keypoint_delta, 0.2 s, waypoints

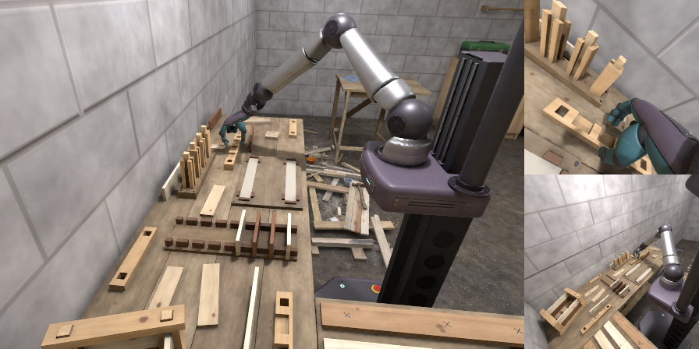R -101 548 1182, 0 100 0, -100 0 9, 46, tips 15 16 125, 23 77 125, 6 77 125, -10 40 66, -21 39 60. Base. Camera 606, 1 51 86, 100 -3 0

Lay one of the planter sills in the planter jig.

R500512501496500502505500501t500500500i500499500m500500500l500500500 B500500500
